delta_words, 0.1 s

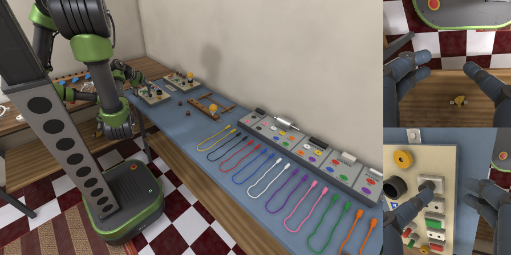R -282 542 933, 19 96 19, -69 27 -67, 36, tips 0 -26 146, 12 27 147, -12 27 147. L -559 794 891, 0 100 0, -84 0 -54, 40, tips 0 29 145, 12 -28 147, -12 -28 146. Base. Camera 1413, 0 65 76, 100 0 0

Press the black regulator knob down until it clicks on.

R right 9 up 3 away 9 tipnear 4 tipleft 4 close 6t500503499i500496500m500496500 L right 0 open 1t500500500i500500500m500500500 B500500500
